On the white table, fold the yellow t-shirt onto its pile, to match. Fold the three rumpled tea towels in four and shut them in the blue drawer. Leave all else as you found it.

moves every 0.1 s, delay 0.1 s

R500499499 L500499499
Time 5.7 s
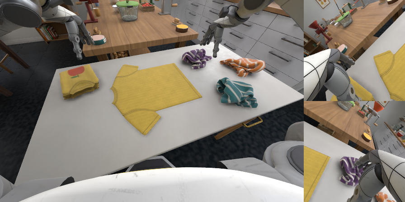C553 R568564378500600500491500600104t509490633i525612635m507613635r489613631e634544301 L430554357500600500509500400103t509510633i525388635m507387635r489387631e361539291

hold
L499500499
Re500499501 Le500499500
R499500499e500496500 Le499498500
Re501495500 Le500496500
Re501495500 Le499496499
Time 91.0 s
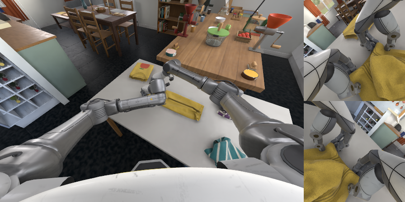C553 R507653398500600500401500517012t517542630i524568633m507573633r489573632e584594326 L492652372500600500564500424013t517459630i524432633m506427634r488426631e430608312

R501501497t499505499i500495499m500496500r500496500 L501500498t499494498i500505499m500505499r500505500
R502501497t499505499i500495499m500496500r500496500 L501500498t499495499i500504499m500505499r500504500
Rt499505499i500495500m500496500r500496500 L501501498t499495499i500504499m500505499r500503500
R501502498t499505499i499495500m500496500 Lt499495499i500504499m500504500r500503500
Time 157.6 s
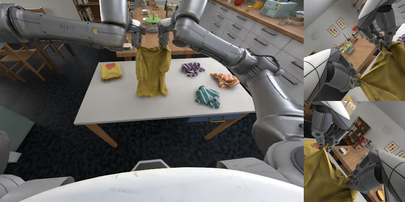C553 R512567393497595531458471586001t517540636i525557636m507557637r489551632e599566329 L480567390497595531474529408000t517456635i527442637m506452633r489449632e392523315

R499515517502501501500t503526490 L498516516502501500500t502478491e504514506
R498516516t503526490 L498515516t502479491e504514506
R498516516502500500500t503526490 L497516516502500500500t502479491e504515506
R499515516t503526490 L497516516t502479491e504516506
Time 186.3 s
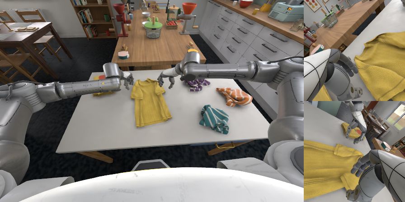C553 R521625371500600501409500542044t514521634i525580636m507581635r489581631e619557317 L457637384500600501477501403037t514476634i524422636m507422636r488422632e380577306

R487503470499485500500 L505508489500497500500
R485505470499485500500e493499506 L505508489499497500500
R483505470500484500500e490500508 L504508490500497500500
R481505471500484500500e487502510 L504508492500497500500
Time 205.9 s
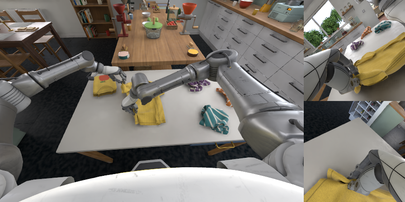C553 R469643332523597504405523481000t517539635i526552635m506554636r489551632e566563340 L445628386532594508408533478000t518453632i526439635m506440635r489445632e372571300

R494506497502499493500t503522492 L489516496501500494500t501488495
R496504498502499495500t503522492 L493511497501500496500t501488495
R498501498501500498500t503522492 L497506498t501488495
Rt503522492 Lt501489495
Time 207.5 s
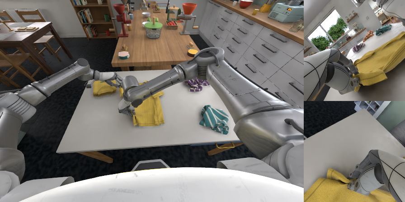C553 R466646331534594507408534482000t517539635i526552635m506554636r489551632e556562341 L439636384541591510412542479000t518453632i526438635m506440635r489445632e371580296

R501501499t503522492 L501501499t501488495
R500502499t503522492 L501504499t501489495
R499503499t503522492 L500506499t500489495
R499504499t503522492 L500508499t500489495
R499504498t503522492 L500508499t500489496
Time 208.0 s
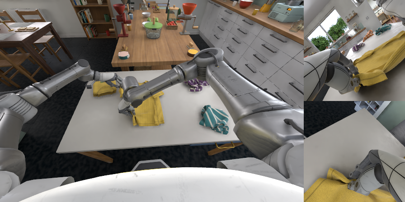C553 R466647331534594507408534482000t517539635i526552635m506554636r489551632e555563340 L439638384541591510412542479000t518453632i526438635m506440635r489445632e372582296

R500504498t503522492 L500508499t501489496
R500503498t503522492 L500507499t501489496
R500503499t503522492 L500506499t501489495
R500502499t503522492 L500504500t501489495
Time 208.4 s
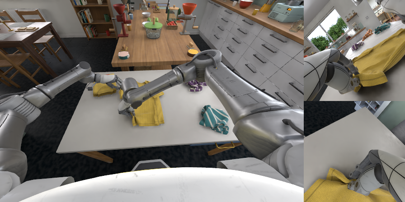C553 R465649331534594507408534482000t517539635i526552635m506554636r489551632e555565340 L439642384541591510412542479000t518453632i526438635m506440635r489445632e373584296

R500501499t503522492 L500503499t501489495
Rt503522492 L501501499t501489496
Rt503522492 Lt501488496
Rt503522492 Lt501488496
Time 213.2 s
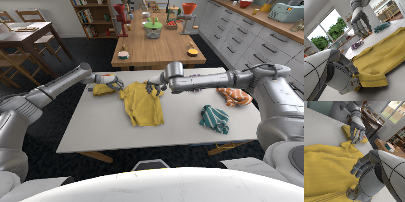C553 R503630364500600500421500561038t514524634i525577635m506578635r489578631e609569323 L438643385541591510412542479000t518453632i526438635m506440635r489445632e373584297

R522508521500516500500 Lt501489495
R520508520500515500500 Lt500489495
R518508519501514500500 Lt500489495
R515508515501512500500 Lt500489495
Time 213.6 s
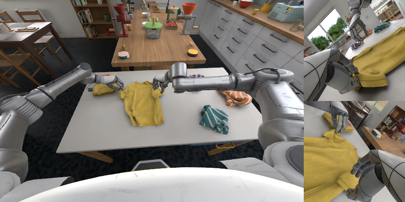C553 R511633372499600499435500576038t514524634i525577635m506578635r489578631e610572321 L438644385541591510412542479000t518453632i526438635m506440635r489445632e373585297

R511507511501509499500 Lt500489496
R507505507500506499500 Lt501489496
Lt501488496
Lt501489495
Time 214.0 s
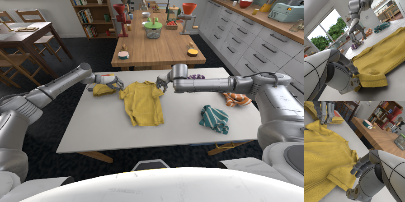C553 R516636378500600499447500585038t514524634i525577635m506578635r489578631e611575320 L438644385541591510412542479000t518453632i526438635m506440635r489445632e373585297

Lt501489495
Lt500489495
Lt501489496
Lt501489496
R500502502500501500500 Lt501488495
R500505506500502500500 Lt501489495
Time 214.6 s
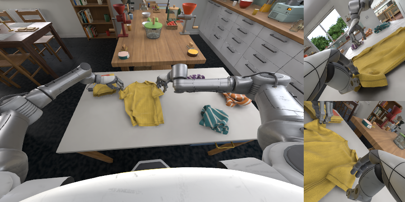C553 R516637378500600500447500585038t514524634i525577635m506578635r489578631e610575320 L438643385541591510412542479000t518453632i526438635m506440635r489445632e373585297

R500508509501503500500 Lt501489495
R500511511501504500500 Lt500489495
R499513510500504500500 Lt501488496
R499514508500504500500 Lt501488496
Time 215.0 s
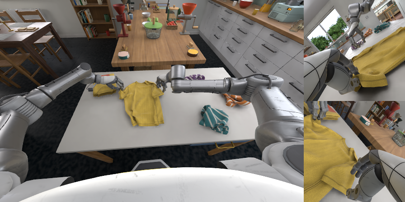C553 R515641382500600500451500587038t514524634i525577635m506578635r489578631e608578321 L438644385541591510412542479000t518453632i526439635m506440635r489445632e373585297

R500514506501504500500 Lt501488496
R500514504501503500500 Lt501489495
R500514502501502500500 Lt500489495
R500514501 Lt500489495i497511496
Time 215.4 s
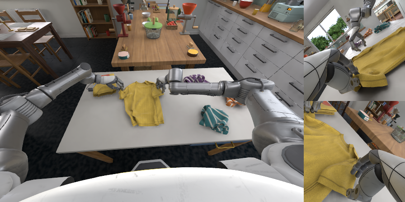C553 R515647385500600500455500589038t514524634i525577635m506578635r489578631e605583321 L438643385541591510412542479000t518453632i526438635m506440635r489445632e373585297

R500510500 Lt501489495
R501507500 Lt501489495
R501504499 Lt501488496
R500501499 Lt501488496
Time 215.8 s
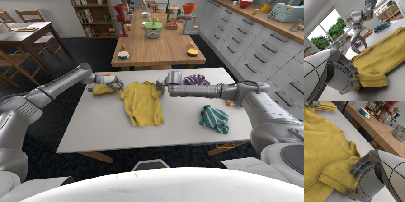C553 R515652386500600500455500590038t514524634i525577635m506578635r489578631e604586320 L438644385541591510412542479000t518453632i525438635m506440635r489445632e373585297

Lt501488495
Lt501488495
Lt501488495
R501501499 Lt501488495
R501502499 Lt501488495
R500503499 Lt501488495
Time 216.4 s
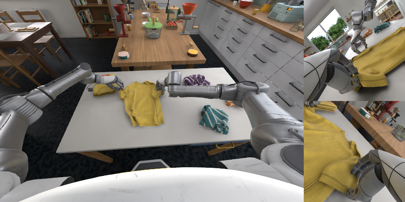C553 R515652386500600501455500590038t514524634i525577635m506578635r489578631e604587320 L438644385541591510412542479000t518453632i525438635m506440635r489445632e373585297

R500503499 Lt501488495
R500504499 Lt501488495
Rt500501500i500499500m500499500r500499500 Lt501488495
Rt500503500r500496500 Lt501488495
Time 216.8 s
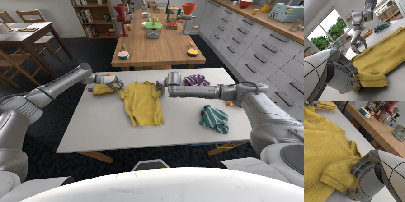C553 R515652386500600501455499589038t514523634i525577635m506577635r489578631e603587321 L438643385541591510412542479000t518453632i525438635m506440635r489445632e373585297

R500503500t501510498i500495499m500498499r500495500 Lt501488495
R500503500t501517496i499492498m500496499 Lt501488495
R500503501t501519496i499491498m500496499r500497500 Lt501488495
R500502501t500513497i499493499m500496500 Lt501488495
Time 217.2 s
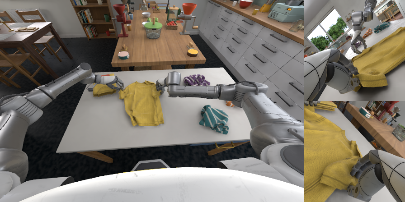C553 R515653387500600501455500589018t517538631i524570633m506573634r489573631e603587321 L438644385541591510412542479000t518453632i525438635m506440635r489445632e373585297

R500501500t499507499i500495500m500497500r500497500 Lt501488495
R500501500t499504499i500495499m500497500r500496500 Lt501488495
R500502500t499504499i500495499m500496500r500496500 Lt501488495
R500502501t499504499i500496499r500496500 Lt501488495
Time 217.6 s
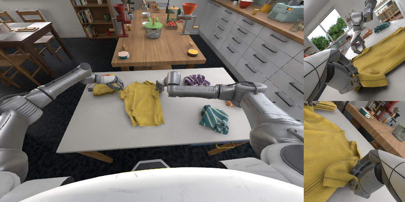C553 R514653387500600501455499590006t518545630i524564633m506568633r489569631e602587321 L438643385541591510412542479000t518453632i525438635m506440635r489445632e373585297

Rt499504499i500497500m500498500 Lt501488495
R500502500t499504499i500497500m500498500r500497500 Lt501488495
R500503501t499504499i500496500 Lt501488495
Rt499505499m500498501r500498500 Lt501488495
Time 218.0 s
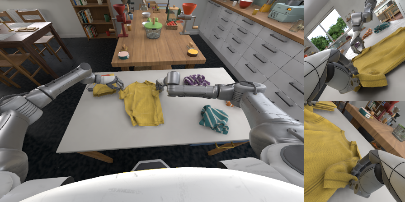C553 R514653388500600501455499590003t518545630i524562633m506566633r489565631e602588321 L438643385541591510412542479000t518453632i525438635m506440635r489445632e373585297

R500502501t499506498r500498500 Lt501488495
Rt500507498i500496499m500498500r500498500 Lt501488495
R500503501t500508498m500498500r500498500 Lt501488495
Rt500508498m500498500r500498500 Lt501488495
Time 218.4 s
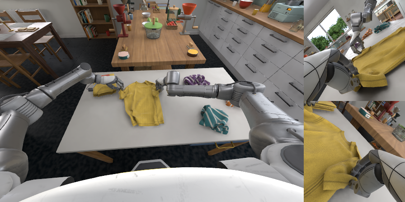C553 R513653389500600501455499590001t518545631i524561633m506563633r489563631e601587322 L438644385541591510412542479000t518453632i525438635m506440635r489445632e373585297

Rt500508497i499495499 Lt501488495
Rt500509497m500498500r500498500 Lt501488495
Rt500509497 Lt501488495
Rt500509497m500498500 Lt501488495
Rt500510496i499494498m500497499r500499500 Lt501488495
Rt500510496 Lt501488495
R501503499t500510496 Lt501488495
R503498499500497501500t500510496 L501498499500501500500t501488495
R504492500501493501500t500510496 L501496499t501488495
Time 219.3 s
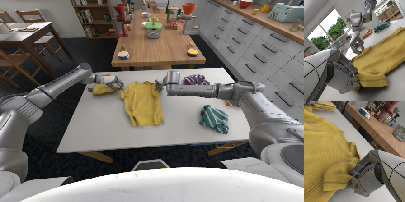C553 R513653389500600501455499589000t518545631i524561634m506562634r489560631e602587322 L438643385541591510412542479000t518453632i525438635m506440635r489445632e373585297

R506484500502490502500t500510497 L501494500499501501500t501488495
R508479500503488502500t500510497 L500494499t501488495
R509479500503488502500t500510497i499493498r500499500 L500494498500501501500t501488495
R509482500503487503500t500510496i499492497m500497499 L500494499500501501500t501488495
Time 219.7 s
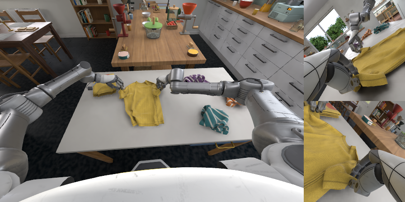C553 R516646389497600504442495581000t518545632i524562634m506562634r489560631e608580320 L438642385540591509411541480000t518453632i525438635m506440635r489445632e373583297

R510484500503487504500t500510496m500496499 L500494500t501488495
R512486501503487504500t500510496r500499500 L501495500500501500500t501488495
R513487501503486504500t500510496 L501495499500501501500t501488495
R514488501503486505500t500511496 L500495499500501501500t501488495
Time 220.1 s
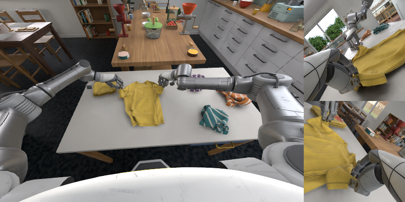C553 R520640390491599508427488568000t518546632i524562634m506562634r489558631e614571319 L438640385540591508411541482000t518453632i525438635m506440635r489445632e373582298

R516489501503487505500t500511496 L500495499t501488495e503495507
R516490501502487505500t500511496 L500495499500501500500t501488495e503495506
R516492502502487505500t500511496i499491497 L499495499500502501500t501488495e504498505
R515494503503488504500t500511496 L499496499t501488495e504500504
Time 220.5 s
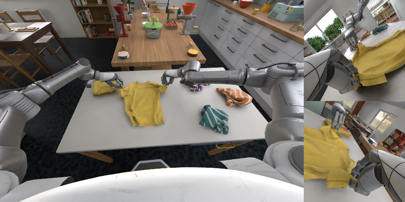C553 R525636391483598509418481553000t518546632i524562634m506562634r489558631e617561318 L438638385539592507410540483000t518453632i525438635m506440635r489445632e373580299

R514496502503489503500t500511496 L500496499t501488495
R512497499502487504500t500511496 L500496499500501500500t501488495
R513499499501485504500t500511496m500496499r500499500 L501496499500501501500t501488495
R514500499500485504500t500511496 L501497499t501488495
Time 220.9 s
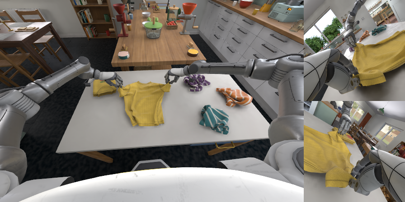C553 R532635392474596510410473534000t518546632i524562635m506562634r489558631e619562317 L438637385539592506409539484000t518453632i525438635m506440635r489445632e373579300

R513501500500485504500t500511496i499490497 Lt501488495
R512502500500485505500t500511495m500495498 L499498499500501500500t501488495
R512503500500487504500t501512495 Lt501488495
R511504500500488504500t501512495i499490496r500499500 L500497499500501501500t501488495
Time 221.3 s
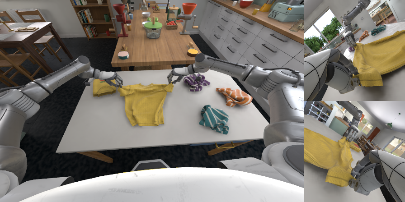C553 R537635392466594505407466514000t518546632i524561635m506561635r489557631e617572316 L438636385538592506409538485000t518453632i525438635m506440635r489445632e373579300

R509504500500490503500t501512495 Lt501488495
R506504500500493502500t501512495 Lt501488495
R503502499500496500500t501512495 Lt501488495
Rt501512495 Lt501488495
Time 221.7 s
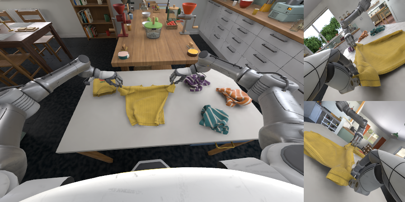C553 R540637393462593501408462502000t518546632i524561635m507561635r489556631e613576317 L438636385537593506408538486000t518453632i525438635m506440635r489445632e373578300

Rt501512495 Lt501488495
Rt501512495 Lt501488495
Rt501512495 Lt501488495
Rt501512495 Lt501488495
Rt501512495 Lt501488495
Rt501512495 L499499498t501488495
Rt501512495 Lt501488495
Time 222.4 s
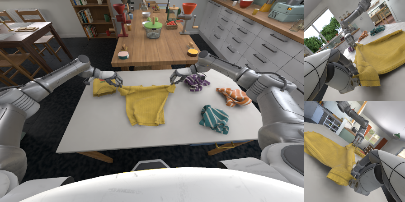C553 R540637393463593500407463502000t518546632i524561635m507561635r489556631e613576318 L438636385537593506408538486000t518453632i525438635m506440635r489445632e373578300

Rt501512495 Lt501488495
Rt501512495 L500499499t501488495
Rt501512495 Lt501488495
Rt501512495 Lt501488495
Rt501512495 L500499499t501488495
R500500498t501512495 L501501498t501488495
R500503496500499500500t501512495 L501505497500500501500t501488495
R501507495500499499500t501512495 L502509495t501488495
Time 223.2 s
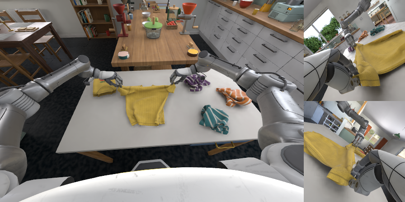C553 R540637393463593500407463502000t518545632i524561635m507561635r489556631e613576317 L438636385537593506408538486000t518453632i525438635m506440635r489445632e373578300

R502510494500499498500t501512495 L502512494500500502500t501488495
R502511493t501512495e497502502 L503513493500501502500t501488495
R503511492500499499500t501512495 L503513492500501502500t501488495
R503511492501498498500t501512495 L503513492500501502500t501488495
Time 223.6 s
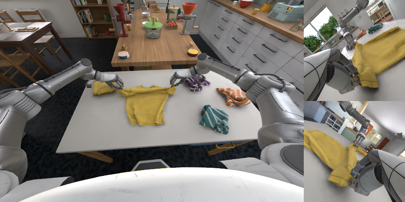C553 R541642390464593500407464500000t518545632i524561635m507561635r489556631e614577317 L439642383535594505407535486000t518453632i525438635m506440635r489445632e374581299

R503512492501498498500t501512495 L503512493500502502500t501488495
R503511492500498498500t501512496 L503511493500502502500t501488495
R502511493500498498500t501512496 L503511493499501502500t501488495
R501509494t501512495 L502509493499501502500t501488495e504501503
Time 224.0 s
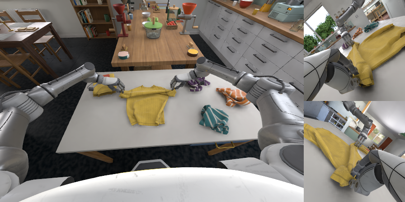C553 R542647387467594499406467497000t518545632i524561635m507561635r489556631e614580316 L440648380532595504406532488000t518453632i525438635m506440635r489445632e374583299

R501506495500499499500t501512495 L501506494500501501500t501488495e503500503
R501503496t501512495 L500502497t501488495
Rt501512495 Lt501488495
Rt501512495 Lt501488495
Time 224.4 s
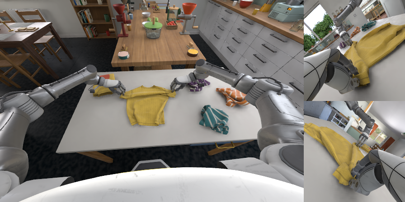C553 R543650386468595499405468496000t518546632i524561635m507561635r489556631e614580316 L440650378531595503406531489000t518453632i525438635m506440635r489445632e374583299

Rt501512495 Lt501488495
Rt501512495 Lt501488495
R501499499t500508497i499493498m500498499r500502501 Lt500492497i499509497m500502499r500498500
R502499499t499497500i500501499m500504500r500509501 L499499498t498504500i500500499m501496500r500491500
R502499499500500499500t498487501i500508500m500510500r500508499 L498499498t497515502i500492500m501490501r500485500
R502498499t497484502i500510501m500510501r500512500 L497498499500501500500t497517502i500490500m501489501r500489499
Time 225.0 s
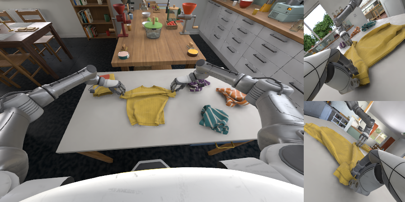C553 R543650386469595499405469496006t517542633i524564635m507565635r489563631e614580315 L440650378531595503406531489005t517458633i525437635m507436635r489436632e374583298

R502498499t498486502i500509501r500509500 L497498499t498514502r500491500
R503498499t499494501i500504500 Lt499506500r500496500
R503499500m500501500 L498499498
R503499500 L497498498
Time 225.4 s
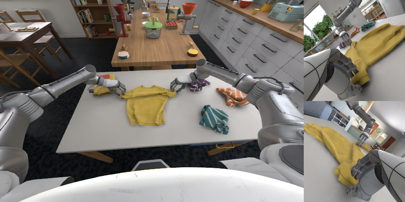C553 R544650386469595499405469496027t515529634i525572635m507571636r489572631e614580315 L439650378531595503405531490026t515471634i525428635m507428636r489428631e374583298

R502498499 L497498499
R502498499 L498499499
L499499499
hold
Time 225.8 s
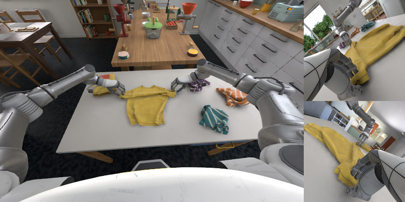C553 R545650386469595499405469496027t515529634i525572635m507572635r489572631e614580315 L438650378531595503405531490026t515471634i525428635m507428636r489428631e374583298

hold
R501488498500501496500t500498500i500502500m500502500r500503500 L499488498500499504500t500503501i500497500m500497500r500497500
R503478497500502493500t499495500i500506500m500506500r500506500 L498478497500497508500t499506501i500494500m500494500r500494500
R503471494501502490500t499492500i500508500m500509500r500509500e510470502 L498471494499495510500t499505500
R500470491501502489500 L501471490498493511500
